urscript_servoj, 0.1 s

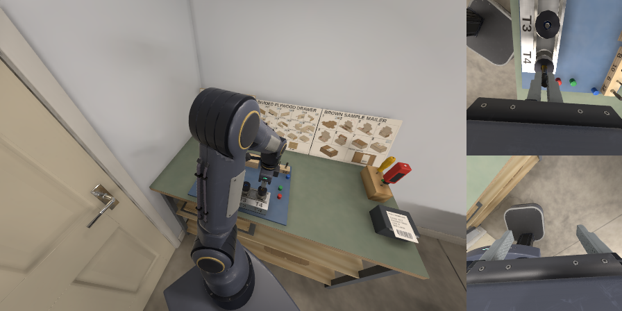R joints 9 4 14 94 -21 85 8, 391 -279 1197, 0 0 -100, 0 -100 0, 110. L joints -42 18 -62 116 -4 49 110, 366 305 1029, 0 0 -100, 82 57 0, 9. Torso joints 581. Base. Head 54 45. Camera 20 65 1598, 42 57 -71, 80 -59 0
servoj([0.1489, 0.0647, 0.2414, 1.6373, -0.3642, 1.4821, 0.1328]) # right
rq_move(0) # right
servoj([-0.7343, 0.3121, -1.0739, 2.0310, -0.0753, 0.8527, 1.9180]) # left
rq_move(235) # left
set_torso([0.581])
set_base([0.000, 0.000, 0.0000])
set_head([0.9343, 0.7840])

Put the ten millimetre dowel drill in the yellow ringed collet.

servoj([-0.6777, 0.3516, -1.0418, 2.0477, -0.0382, 0.7996, 1.8815]) # left
rq_move(254) # left
set_base([0.000, 0.000, -0.0002])
set_head([0.9323, 0.7833])
